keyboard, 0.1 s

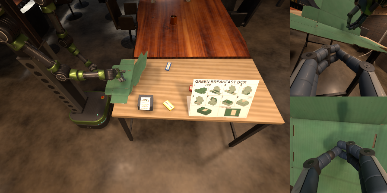R -272 972 873, 30 93 22, 13 19 -97, 0, tips 0 -3 145, 12 5 146, -12 6 146. L -479 1027 999, 93 -2 -36, -36 -26 -90, 0, tips 0 2 144, 12 -6 146, -12 -6 146. Base. Camera 1817, -6 82 56, 100 7 0

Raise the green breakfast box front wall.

L> d17 f3 s4 k1 q2 j2
